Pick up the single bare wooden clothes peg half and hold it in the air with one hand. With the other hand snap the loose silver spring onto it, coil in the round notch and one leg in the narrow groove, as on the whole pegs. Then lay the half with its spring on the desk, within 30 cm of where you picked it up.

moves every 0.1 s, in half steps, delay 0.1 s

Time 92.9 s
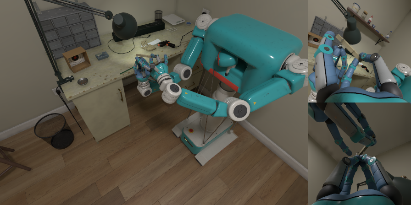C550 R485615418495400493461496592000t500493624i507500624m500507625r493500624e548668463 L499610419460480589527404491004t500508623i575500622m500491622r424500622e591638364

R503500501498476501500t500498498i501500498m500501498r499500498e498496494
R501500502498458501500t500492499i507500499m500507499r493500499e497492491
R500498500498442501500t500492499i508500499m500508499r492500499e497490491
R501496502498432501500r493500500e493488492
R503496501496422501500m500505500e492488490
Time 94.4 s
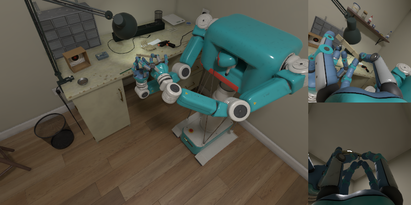C550 R485615417500400500420500440018t500485623i516500623m500516623r484500623e545663459 L499610419460480589527404491004t500508623i575500622m500491622r424500622e591638364

R501496502499476498500
R503496501
hold
hold
hold
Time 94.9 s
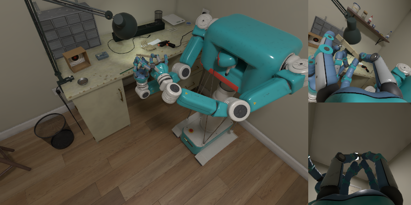C550 R486615417500400500435500424018t500485623i516500623m500516623r484500623e545664459 L499610419460480589527404491004t500508623i575500622m500491622r424500622e591638364

R501494502499500503500e499492492
R500492500500500504500e496486489
R502492499498498507500e489484493
R502490499499498509500e485484495 L501498502
R502488499499500509500
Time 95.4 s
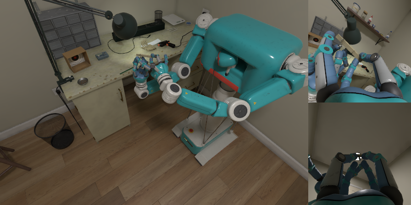C550 R486614417505400501435496424018t500485623i516500623m500516623r484500623e543661457 L499611419460481589527404491004t500508623i575500622m500491622r424500622e591637364

R500486500499500509500
R501486502
R503490501
R503490501
R502492499
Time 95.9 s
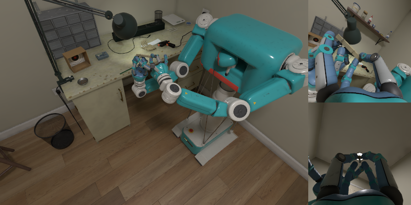C550 R486612417508400501435494424018t500485623i516500623m500516623r484500623e541659457 L499611419460480589527404491004t500508623i575500622m500491622r424500622e591637364

hold
R503496501
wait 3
Rt500505500i495500500m500495500r505500500
hold
Rm500494500r505500500
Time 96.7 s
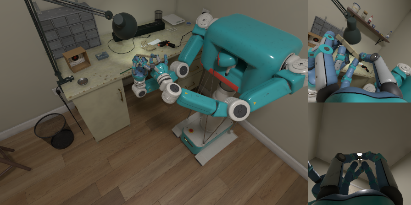C550 R486611417508400501435494424014t500487623i514500623m500514624r486500623e541659457 L499611419460480589527404491004t500508623i575500622m500491622r424500622e591637364

Rt500505500i495500500m500494500r506500500
Ri495500500m500494500r505500500
Rt500502500i498500500m500498499r502500499
Rt500503498i494500497m500492496r507500496
Rt500506496i489500493m500487492r512500493
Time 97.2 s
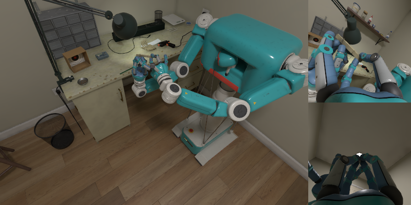C550 R486611417508400501435494424006t500491624i510500624m500511625r489500625e541659457 L499611419460480589527404491004t500508623i575500622m500491622r424500622e591637364

hold
Rt500504497i493500496m500490494r508500495
Rt500503498i496500497m500491495r507500496
Ri496500498m500492496r506500497
hold
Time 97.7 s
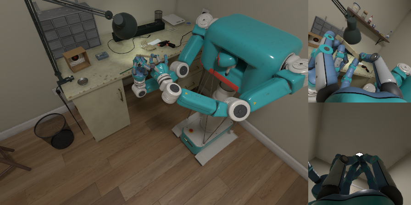C550 R486611417508400501435494424005t500492622i509500622m500510624r491500623e541659457 L499611419460481589527404491004t500508623i575500622m500491622r424500622e591637364

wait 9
Rt500502499i496501498m500491495r506501497
hold
R503498501
hold
hold
R503496501501514504500
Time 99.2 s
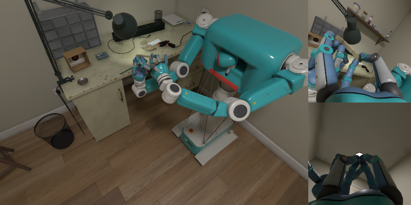C550 R486611417508400501435494424005t500492622i509500622m500510624r491500623e541659457 L499611419460481589527404491004t500508623i575500622m500491622r424500622e591637364

R501496502503528508500
R501496502502534510500
R501496502501534508500t500505497i493500496r508500495
R500494500501534508500t500507497i492500496m500489494r509500495
R498494501499534509500i492500495m500488493
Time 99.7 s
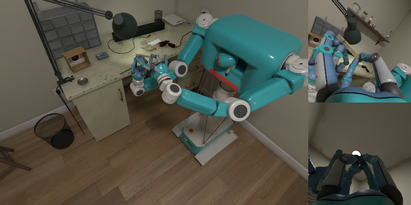C550 R486611417514401497418490443008t500490623i509500622m500511624r491500623e539658458 L499611418460480589527404491004t500508623i575500622m500491622r424500622e591637364

R500496500496534508500t500507496r509500495
R500496500496536506500t500507496i494500496m500489494 Lm500523484
R499496503493536505500i494500497
R499496503491534505500
R500496500493534505500i496500498m500490495
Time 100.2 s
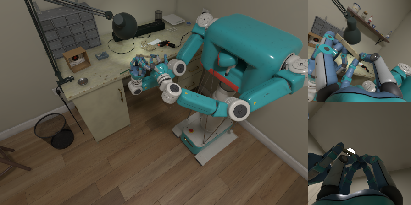C550 R485611417519402496405482476007t500490623i506500621m500510623r490500623e536655458 L499611418460480589527404491004t500508623i575500622m500491622r424500622e591637364

R499496498492534503500
R497496499492534503500
R496496500492534503500i497499499m499492496r512499494
R496496501492534503500i495500497m500491495r509500495
R498496501494532500500
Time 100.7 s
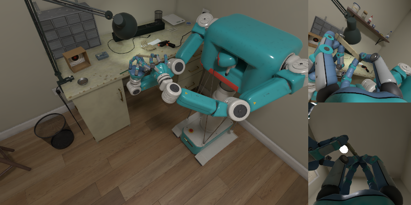C550 R484611417521402496403479509003t500492622i506500621m500508623r491500622e534653457 L499610419460480590527404491004t500508623i575500622m500491622r424500622e591637364

R498496501494526500500
Ri495500498
hold
R503496501500500500500
Rt500502499i499500499m500495497r505500497
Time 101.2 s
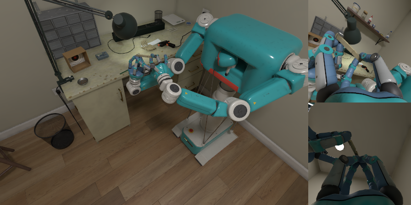C550 R484611417520402496404479521003t500492622i505500621m500508623r491500622e534652457 L499611419460480589527404491004t500508623i575500622m500491622r424500622e591637364

Rt500501500i501500500m500496498r504500498
hold
hold
Ri499500500
hold
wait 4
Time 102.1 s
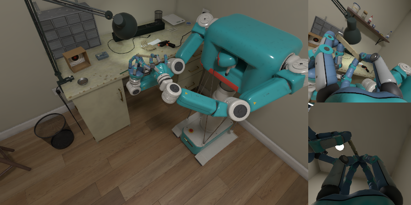C550 R484611417520402496404479521004t500491623i507500621m500509623r491500622e534652457 L499611419460480589527404491004t500508623i575500622m500491622r424500622e591637364

hold
hold
hold
hold
hold
hold
hold
hold
hold
hold
hold
hold
hold
hold
hold
hold
hold
hold
Lt500482488m500523485
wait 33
R501498502500498500500
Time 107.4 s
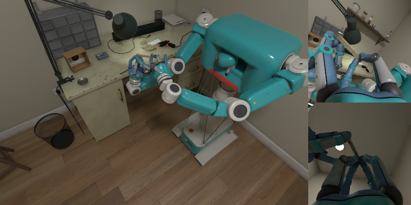C550 R484611417520402496404479521004t500491623i507500621m500509623r491500622e534652457 L499611419460480589527404491004t500508623i575500622m500490622r424500622e591637364

R501500502500496500500
R502502499501496497500
R502502499501496497500
R502502499502494495500
R503500501502492495500
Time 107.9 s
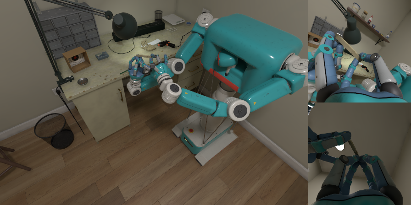C550 R483612417519402496403481517004t500491623i507500621m500509623r491500622e534652457 L499611419460480589527404491004t500508623i575500622m500490622r424500622e591637364

R507500502502490495500
R507500502502488495500
R507500502502484495500 Lt500483489m500524484
R507500502502482495500
R507500502502484495500
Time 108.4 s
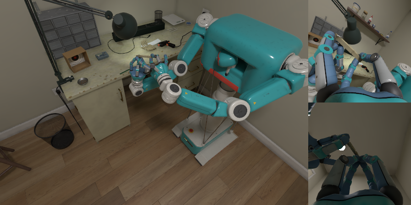C550 R485613416513401495401486503004t500491623i507500621m500509623r491500622e539656456 L499611419460480589527404491004t500508623i575500622m500490622r424500622e591637364

R508500504502488495500
R507500502502490495500
R505500502500490496500
R503502501501492497500
R503502501501496497500
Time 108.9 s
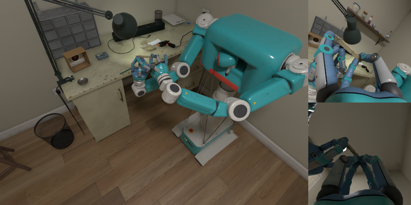C550 R486614417510401495401491493004t500491623i507500621m500509623r491500622e543659456 L499611419460481589527404491004t500508623i575500622m500490622r424500622e591637364

R501502502501498497500
hold
R501500502
hold
hold
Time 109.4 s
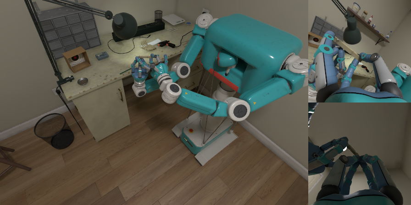C550 R485614417509401494401492492004t500491623i507500621m500509623r491500622e543660456 L499611419460481589527404491004t500508623i575500622m500490622r424500622e591637364

hold
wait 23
R503496501
R504494500e502506506
R504492500e503508508
R505492502e502508506
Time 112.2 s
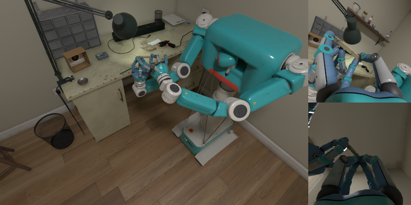C550 R486614417509401494401492492004t500491623i507500621m500509623r491500622e543661457 L499611419460481589527404491004t500508623i575500622m500490622r424500622e591638364

R507492502e504506505
R505492502e502506506
R503494501e502502506
hold
hold
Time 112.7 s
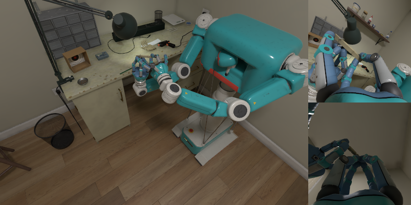C550 R486613417508401494401492492004t500491623i507500621m500509623r491500622e544662458 L499610419460481589527404491004t500508623i575500622m500490622r424500622e591637364

hold
hold
hold
hold
hold
hold
hold
hold
hold
hold
hold
hold
hold
hold
hold
hold
hold
hold
hold
hold
hold
hold
hold
hold
hold
Lm500524483
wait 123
Rt500499499i502500500m500498498r501500499
Rt500488501i513500502m500510501r489500501
Rt500476501i525500502m500523501r477500501
Rt500474501i528500502m500527501r473500501
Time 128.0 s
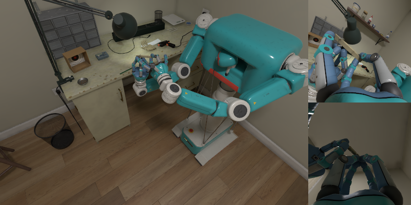C550 R486613417508401494401492492013t500486623i512500622m500512623r488500622e544662458 L499611419460480589527404491004t500508623i575500622m500490622r424500622e591637364

hold
R503496501500500500500t500489500
Rt500491500
Rt500491500
Rt500491500
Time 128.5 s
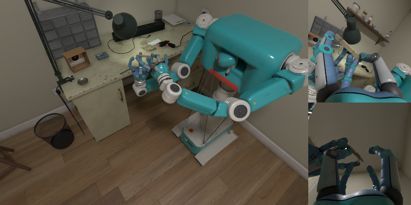C550 R486613417508401494401492492056t500467623i536500624m500536624r464500623e544662458 L500610419460481590527404491004t500508623i575500622m500491622r424500622e591638363

Rt500491500
hold
Rt500492501
Rt500492501
hold
hold
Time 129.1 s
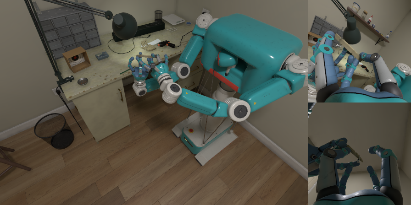C550 R486613417508401494401492492060t500463622i537500624m500537623r463500623e543662458 L500610419460481590527404491004t500509623i575500622m500491622r424500622e591638363

hold
Rt500493501 L499496503
L499492503
L499486503
Rt500494501 L500480504
L500474504
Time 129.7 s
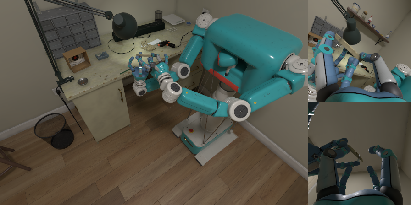C550 R486613417508401494401492492061t500462623i537500624m500537623r463500623e544662458 L500609418460481590527404492004t500509623i575500622m500491622r424500622e591637363

Rt500495501 L500472504
L499470503
Rt500495501 L501470502
Rt500497501 L500472500
Rt500501500 L502474499
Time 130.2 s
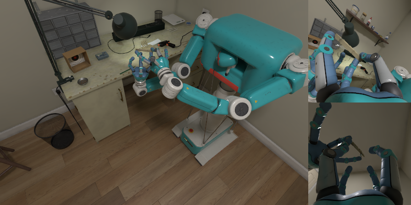C550 R486613417508401494401492492065t500458624i537500624m500537623r463500623e544662458 L499602419460481589527404491004t500509623i575500622m500491622r424500622e590633363

Rt500505499 L503478501
Rt500505499 L503482501
Rt500504499 L501488502
hold
L503496501
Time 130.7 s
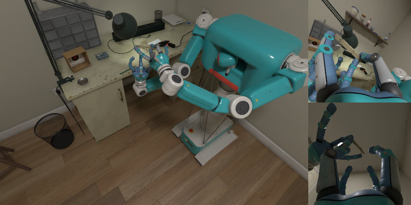C550 R486613417508401494401492492061t500463623i537500624m500537623r463500623e544662458 L499598419460480589527404491004t500509623i575500622m500491622r424500622e589631362

L503496501
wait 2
Rt500498500i503500500m500502500r497500501
Rt500490503i518500502m500511502r486500501
Rt500477503i540500497m500523502r464500498
Rt500471501i550500489m500531500r450500490
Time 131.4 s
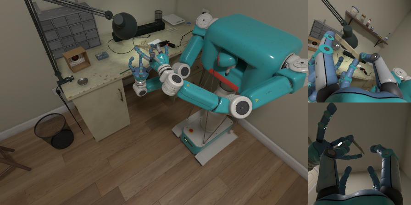C550 R486613417508401494401492492079t500454626i552500626m500546625r451500625e544662458 L499598419460480589527404491004t500509623i575500622m500491622r424500622e589631362

Rt500474498i537500488m500527498r454500485
Rt500484497i522500489r471500485
Ri513500491r487500490
Ri509500493
hold
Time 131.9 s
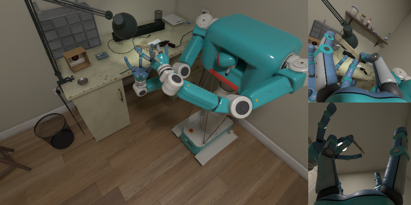C550 R486613417508401494401492492126t500428624i594500611m500572624r408500612e544662458 L499598419460480589527404491004t500509623i575500622m500491622r424500622e589631362

R504496500501498502500t500508500m500492500 L504496500500502500500
R511492500501492504500t500512500m500489500 L510494498500504500500
R517490500502486506500m500490499 L518492496500506500500
R523488498503482509500t500509499m500491499 L526490495500508500500
R526486497506478511500t500506499m500490499 L530490495501510502500
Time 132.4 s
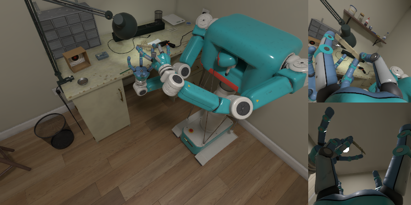C550 R489612416512401494402489485109t500439624i596500608m500561624r408500612e544662458 L502597418463480591527404490004t500509623i575500622m500491622r424500622e590631361

R529484498507474512500t500506500m500489500 L531490493501512502500
R532484499507470512500t500505500m500488500 L535488491500512500500t500482488m500522484
R531486497509470512500t500506500m500488500 L535486491500512500500
R531486497509472514500t500507500m500488500 L536486493500512500500
R532486499507472514500t500508500m500488500 L534486494501514502500
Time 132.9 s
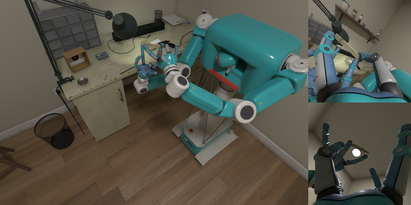C550 R497609415525404491411481459084t500448623i596500608m500546623r408500612e545663459 L511595416473480594526404487004t500508623i575500622m500491622r424500622e592632357

R532486499509472512500t500508500m500488500 L533488492501514502500
R532488499509470512500t500508500m500488500 L533488492500512500500
R532488499509470512500t500508500m500488500 L536488493500512500500
R529486498509472512500t500512500m500488500 L534488494501514502500
R529486498510472511500t500512500m500488500 L533486492501514502500
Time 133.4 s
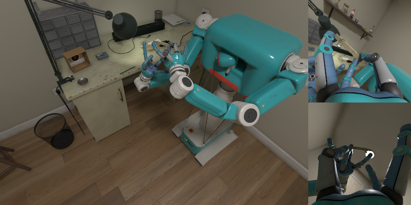C550 R506606414539408493431475432052t500462623i596500608m500527623r408500612e544664460 L521592413486479597525405483004t500508623i575500622m500491622r424500622e594632353

R532486499510472511500t500512500m500489500 L533486492500512500500
R532486501510472511500t500513500m500494500 L533488492500512500500
R532484499510470509500t500513500m500496500 L533488492501512502500
R532484499510470509500t500502499m500495498 L532486495501512502500
R532484499510472511500t500504498i497500503m500490496r498500498 L533488492500514500500
